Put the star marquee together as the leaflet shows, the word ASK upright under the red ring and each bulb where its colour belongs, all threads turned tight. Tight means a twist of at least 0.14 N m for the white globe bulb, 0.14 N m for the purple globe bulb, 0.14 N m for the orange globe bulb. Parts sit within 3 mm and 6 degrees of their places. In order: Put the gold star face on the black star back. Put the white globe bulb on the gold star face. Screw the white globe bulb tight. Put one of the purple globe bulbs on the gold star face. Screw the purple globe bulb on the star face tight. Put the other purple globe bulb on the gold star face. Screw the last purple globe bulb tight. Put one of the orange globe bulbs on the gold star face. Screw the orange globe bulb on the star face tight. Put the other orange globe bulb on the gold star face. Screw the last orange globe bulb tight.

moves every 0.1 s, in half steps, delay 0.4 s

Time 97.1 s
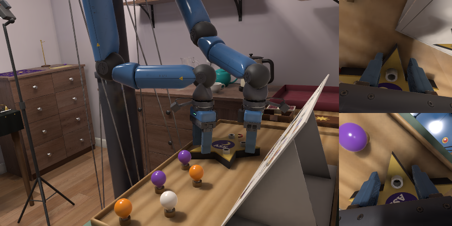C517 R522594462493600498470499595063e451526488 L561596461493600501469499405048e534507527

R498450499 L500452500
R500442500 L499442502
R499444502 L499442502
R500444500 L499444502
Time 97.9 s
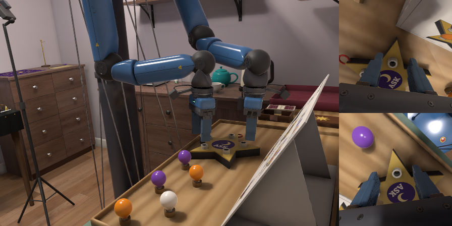C517 R522581462493600498470500595063e450526489 L561583461493600501469499405048e532511532

hold
hold
R486504457500522500494 L524498533498468499500
R475510415499546497500 L547494565499436497500
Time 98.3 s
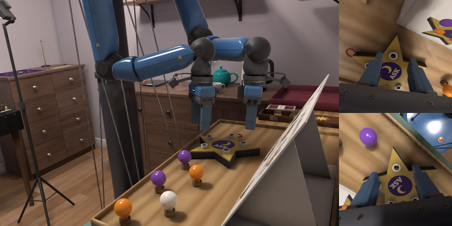C517 R522575462493600498470500595063e450526488 L561577461493600501469499405048e531511532

R470510401499554497500 L556494579501426498500
R470510403499556497500 L557494577502426496500
R469510400499556497500 L556496579502426496500
R469510400496554498500 L556496579502426496500
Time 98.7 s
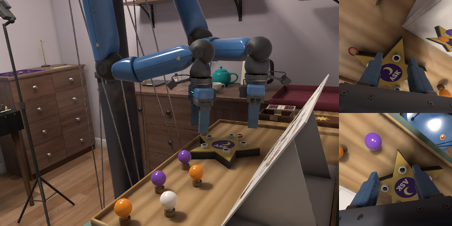C517 R519576453494600500486500599063e451526488 L566576468494600499492499400048e531514538

R469510400496554498500 L557496577504428497500
R469510400496556498500 L555494576504428497500
R470510398496556498500 L554494578504426497500
R470510398496556498500 L550496573505432498500
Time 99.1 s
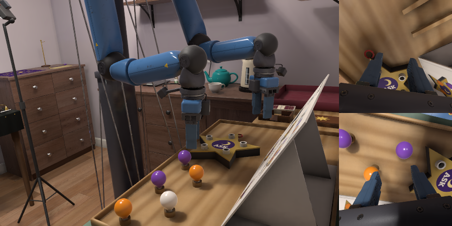C517 R512579432496600502528499596057e455525483 L579575485497600497547499412048e531519550

R469510400496556498500 L530498545504458500500
R470510403496554498500 L510498515
R475514415496546498500
R480516431497536501500
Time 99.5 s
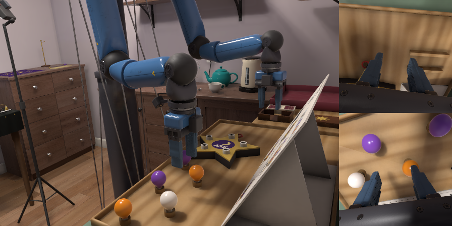C517 R506581409499600502565500576057e459523473 L591574502499600499586500449048e532521557

R488508462497522501500
R497500489
hold
hold
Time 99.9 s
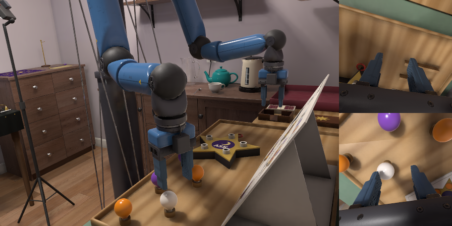C517 R500585391500600501587500549057e463520461 L592574504499600500589500455048e533521557

hold
hold
hold
hold
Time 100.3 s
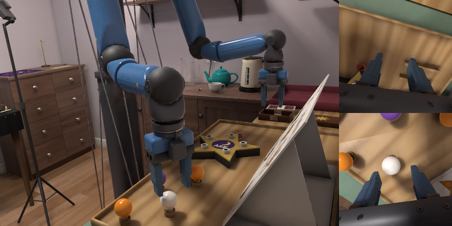C517 R499585390500600500589501546057e463520460 L592574504499600500589500455048e533521557

R489518503
R479534505503500499500
R484542505
R494540499
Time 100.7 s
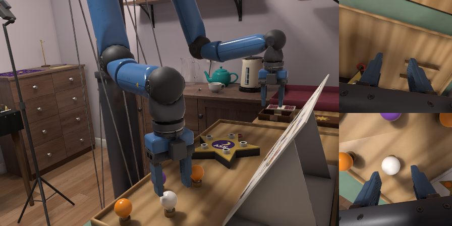C517 R499585389500600500589501546057e463520460 L592574504499600500589500455048e533521557

R498534499
R500522500498500499496
R502510501
hold
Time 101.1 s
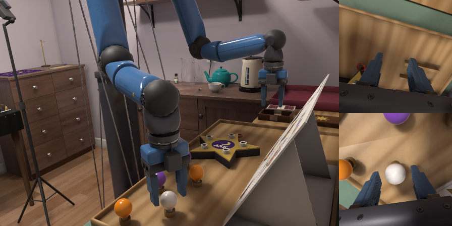C517 R497593390500600501589500546057e462520460 L592574504499600500589500455048e533521557

hold
hold
R498500499500500500496
hold
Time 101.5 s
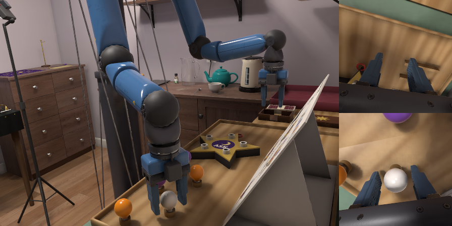C517 R497596390500600500589500546057e462520460 L592574504499600500589500455048e533521557

R500500500500500500496
hold
R500498500500500500496
hold
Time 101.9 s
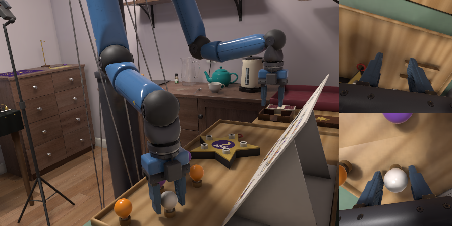C517 R496596390500600500589500546049e462520460 L592574504499600500589500455048e533521557

R500500500500500500496
hold
R499500502500500500496
hold
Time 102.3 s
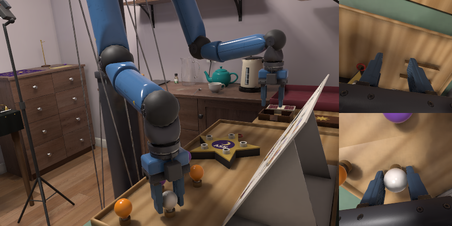C517 R497596390500600500589500546041e462519460 L592574504499600500589500455048e533521557

R500500500500500500496
R500496500
R500476500500498500500
R502452501500490500500
R508430511500458500500
R515422528502424501500
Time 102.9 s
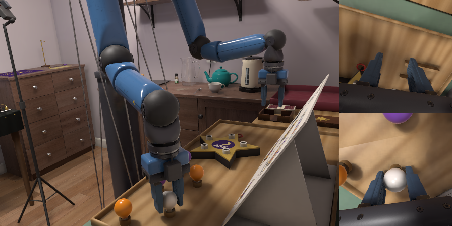C517 R497596390500600500589500546039e462520460 L592574504499600500589500455048e533521557

R531448557502404501500
R547482583500392500500
R556498597500388500500
R557500598500388500500
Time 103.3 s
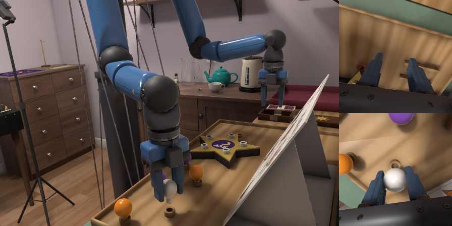C517 R498584392500600500576500565039e461521464 L592574504499600500589501455048e533521557

R556500597503388499500
R555500598503388499500
R556500597501390498500
R557500598501390498500
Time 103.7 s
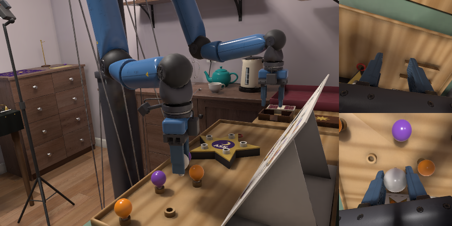C517 R508580410500600500505500600039e460524475 L592574504499600500589500455048e533521557

R557500598501388498500
R557500598501388498500
R557500598502388501500
R557500598502388501500
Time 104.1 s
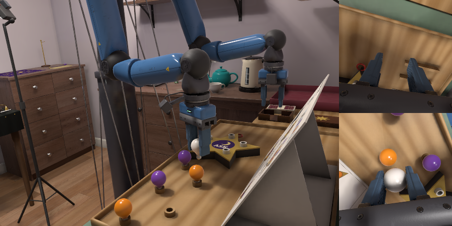C517 R520580431500600500428500569039e458525482 L592574504499600500589500455048e533521557

R557498598503390499500
R557498598501390498500
R557500598501390498500
R553504593503394499500
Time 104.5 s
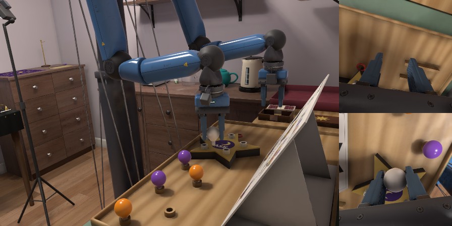C517 R533580453499600500400499491039e460525484 L592574504499600500589500455048e533521557

R541512569503422499500
R526522541501454498500
R511516517501478498500
R503504504
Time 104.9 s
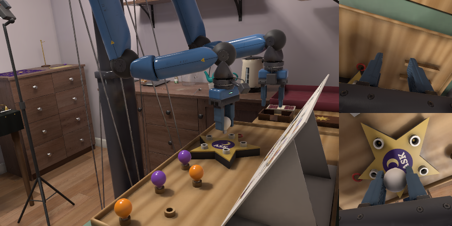C517 R545580474500600499441499419039e467523487 L592574504499600500589500455048e533521557

hold
hold
hold
hold
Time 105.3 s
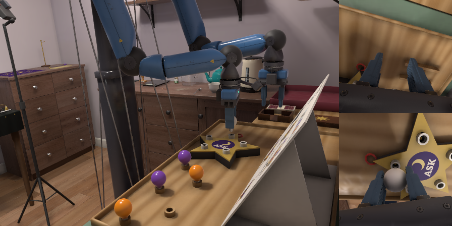C517 R550583482500600500469500405039e470523488 L592574504499600500589500455048e533521557

R503508499
R503514499
R503514499
R500514500
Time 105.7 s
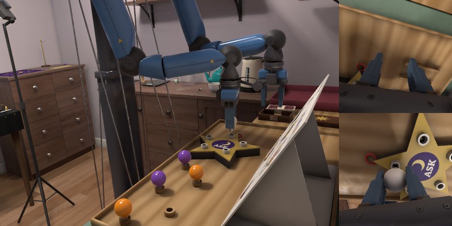C517 R550583482500600500469500405039e470523488 L592574504499600500589500455048e533521557

R500514500
R500512500500508500500
R500506500500550500500
R500504500500594500500
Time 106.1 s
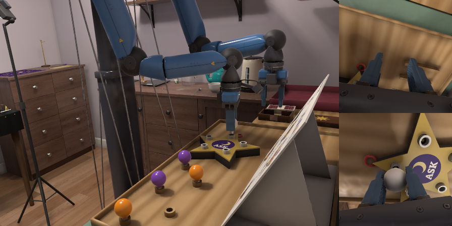C517 R550586482500600500469500405039e471523488 L592574504499600500589500455048e533521557

R500504500500614500500
R500504500500618500500
R500504500500618500500
R500504500500618500500
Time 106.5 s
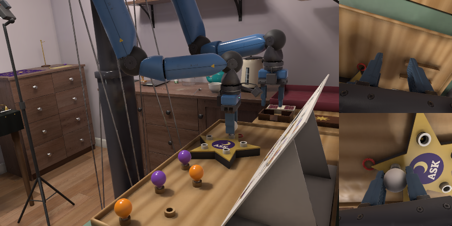C517 R550588482500600500445500416039e471523488 L592574504499600500589500455048e533520557

R500504500500618500500
R500504500500618500500
R500504500500618500500
R500504500500618500500
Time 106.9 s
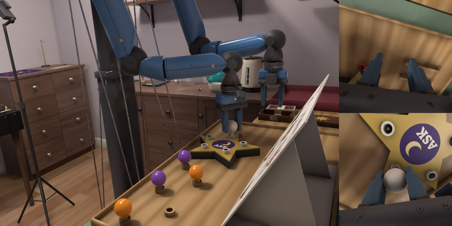C517 R550588482500600500401500490039e471523488 L592574504499600500589500455048e533521557

R500504500500620500500
R500504500500618500500
R500504500500618500500
R500504500500620500500
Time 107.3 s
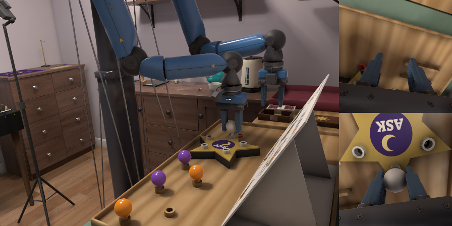C517 R550588482500600500430500571039e471523488 L592574504499600500589500455048e533521557

R499504502500620500500
R499504502500618500500
R499504502500618500500
R499504502500618500500
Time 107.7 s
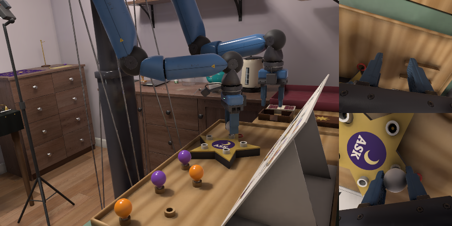C517 R550588481500600500512500599039e471523488 L592574504499600500589500455048e533521557

R499504502500618500500
R499504502500618500500
R499504502500618500500
R499504502500618500500
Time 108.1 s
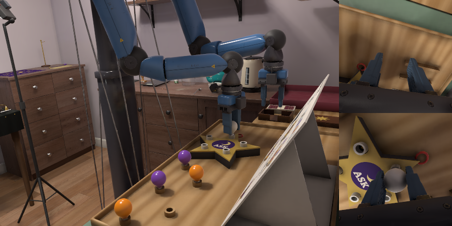C517 R550588481500600500585500553039e471523488 L592574504499600500589500455048e533521557

R499504502500620500500
R499504502500618500500
R500504500500618500500
R500504500500610500500
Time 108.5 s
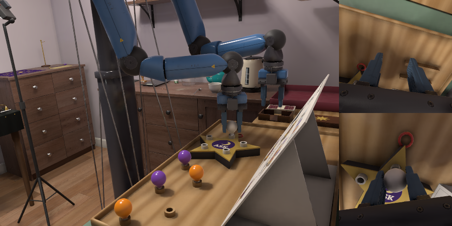C517 R550588481500600500594500467039e471523488 L592574504499600500589500455048e533521557

R500504500500568500500
R500504500500524500500
hold
hold
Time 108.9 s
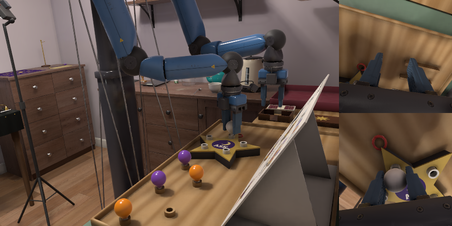C517 R550588481500600500533500406039e471523488 L592574504499600500589500455048e533521557

R500504500500500500510
hold
hold
hold
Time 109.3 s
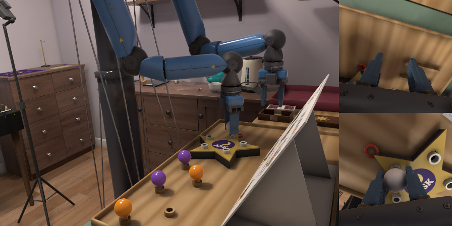C517 R550588482500600500514500401039e471523488 L592574504499600500589500455048e533521557

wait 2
R499498502500492500500
R499498502500452500500
R500498500500406500500
R500500500500386500500
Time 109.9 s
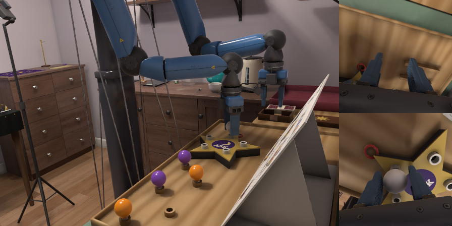C517 R550589481500600500514500401049e471523487 L592574504499600500589501455048e533521557

R500500500500384500500
R500500500500384500500
R500498500500382500500
R500498500500382500500
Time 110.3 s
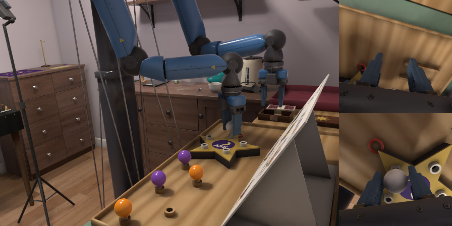C517 R550588482500600500558500419049e471523488 L592574504499600500589500455048e533521557

R498500499500384500500
R498500499502384501500
R500498500502382501500
R502498501500382500500
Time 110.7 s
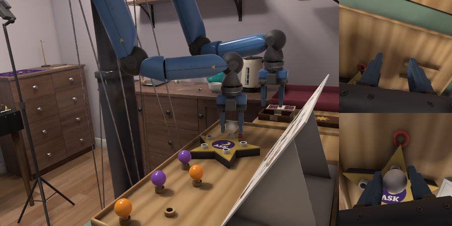C517 R551588482500600500600500495049e471523488 L592574504499600500589500455048e533521557

R499500502500384500500
R499500502500384500500
R500498500500382500500
R500498500500382500500
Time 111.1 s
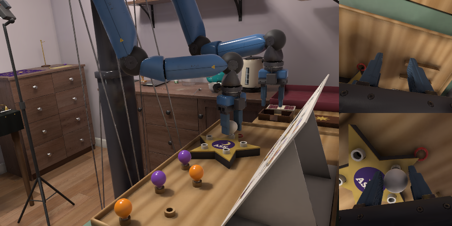C517 R550588481500600500566500575049e471523488 L592574504499600500589500455048e533521557

R500500500500382500500
R500500500500384500500
R500498500500384500500
R500498500500382500500
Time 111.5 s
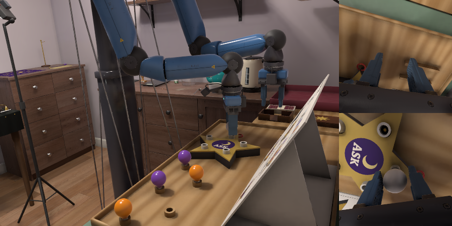C517 R550588482500600500483500599049e471523488 L592574504499600500589500455048e533521557

R498500499500382500500
R498500499500384500500
R500498500500384500500
R500498500500382500500
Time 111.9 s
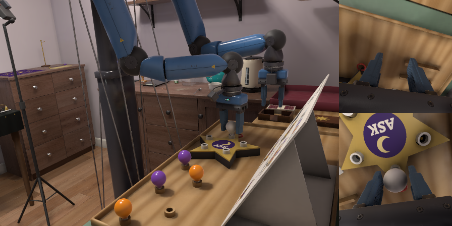C517 R551588482500600500413500549049e471523488 L592574504499600500589500455048e533521557

R500500500500382500500
R500500500500384500500
R500498500500390500496
R500498500500432500500
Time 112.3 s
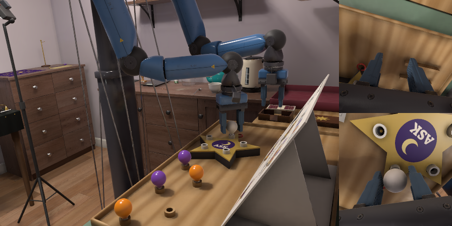C517 R550588482500600500407500462049e471523488 L592574504499600500589500455048e533521557

R499500502500476500500
hold
R500500500500500500496
hold
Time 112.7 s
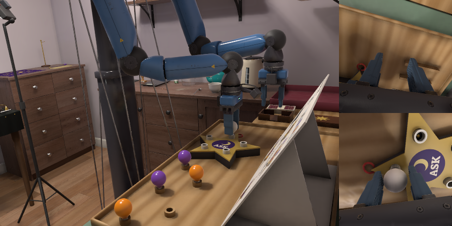C517 R550588481500600500465500406049e471523488 L592574504499600500589500455048e533521557

R500500500500502500496
hold
R500500500500500500496
hold
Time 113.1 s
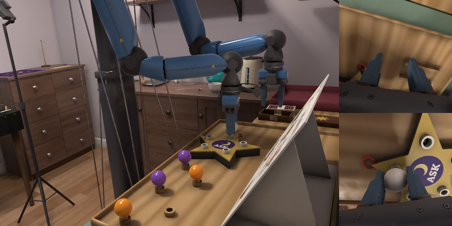C517 R550588482500600500469500405041e471523488 L592574504499600500589500455048e533521557

R500500500500508500496
R500500500500550500500
R500500500500594500500
R500500500500614500500
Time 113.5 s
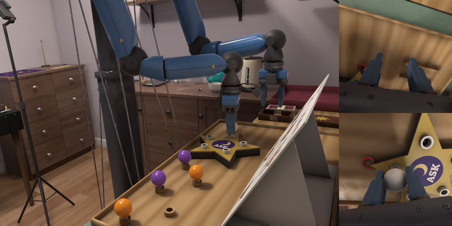C517 R550588482500600500469500405039e471523488 L592574504499600500589500455048e533521557

R500500500500618500500
R500500500500618500500
R500500500500616500500
R500500500500616500500
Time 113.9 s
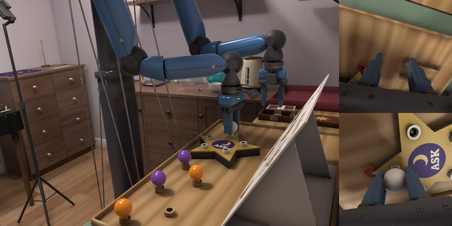C517 R550588482500600500421500439039e471523488 L592574504499600500589500455048e533521557

R500500500500618500500
R500500500500618500500
R500500500500618500500
R500500500500618500500
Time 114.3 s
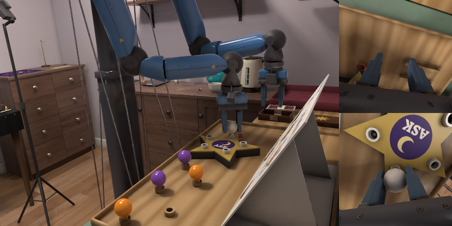C517 R550588482500600500403500523039e471523488 L592574504499600500589500455048e533521557

R500500500500618500500
R500500500499616502500
R500500500499616502500
R500502500500618500500
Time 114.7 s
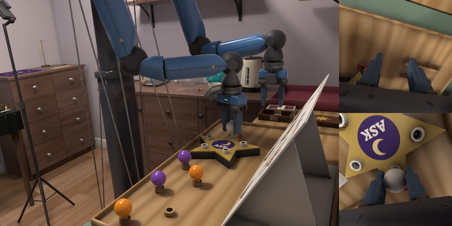C517 R550588482500600500458500591039e471523488 L592574504499600500589500455048e533521557

R500502500498618499500
R500502500498618499500
R500502500500618500500
R500502500500616500500
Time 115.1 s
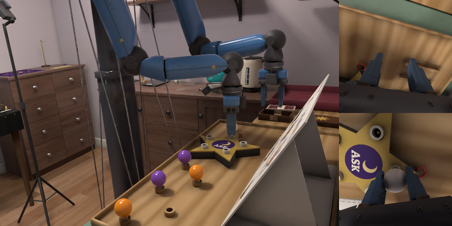C517 R550588482500600501544500590039e471523487 L592574504499600500589500455048e533520557

R500502500500616500500
R500502500500618500500
R500502500500618500500
R500502500500618500500
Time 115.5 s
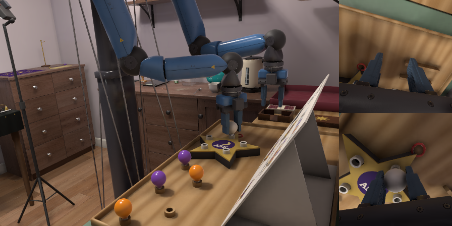C517 R550589482500600500598500521039e471523488 L592574504499600500589500455048e533521557

R500502500500618500500
R500502500500618500500
R500502500500610500500
R500502500500568500500
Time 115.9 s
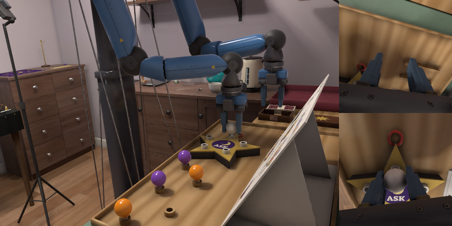C517 R550589482500600500578500437039e471523488 L592574504499600500589500455048e533521557

hold
hold
R500502500500500500500
hold
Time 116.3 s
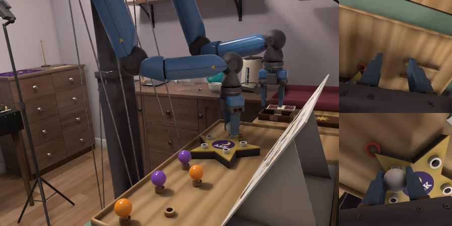C517 R550589482500600500515500401039e471523488 L592574504499600500589500455048e533521557

R500502500500498500510
hold
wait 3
R500498500500500500500
R499498502500492500500
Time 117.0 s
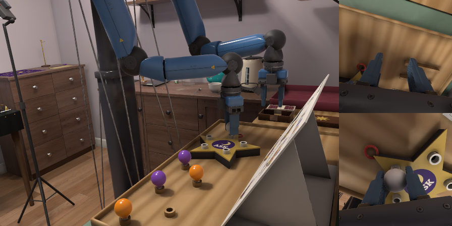C517 R550589482500600500513500401044e471523488 L592574504499600500589500455048e533521557

R499500502500450500500
R500500500500406500500
R500498500500386500500
R498498499500384500500
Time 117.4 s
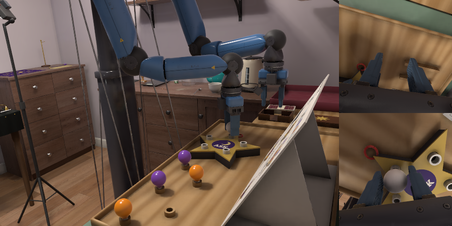C517 R551589482500600500516500401049e471523488 L592574504499600500589500455048e533521557

R498500499500384500500
R500500500500382500500
R500500500500382500500
R500500500500382500500
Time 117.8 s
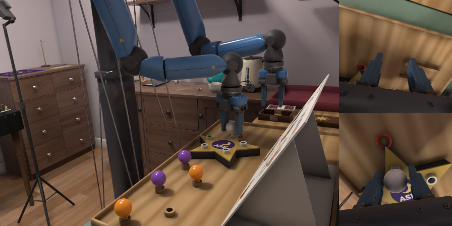C517 R550589482500600500582500442049e471523488 L592574504499600500589500455048e533521557

R500500500500382500500
R500498500500384500500
R500498500500384500500
R499500502500382500500
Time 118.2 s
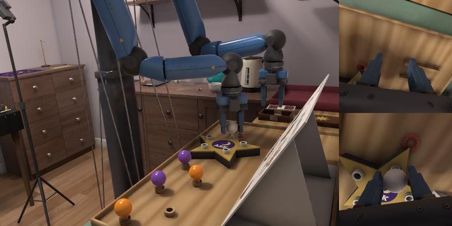C517 R550589482500600500596500528049e471523488 L592574504499600500589500455048e533521557

R499500502499382502500
R500500500499384502500
R500498500500384500500
R500498500502382501500
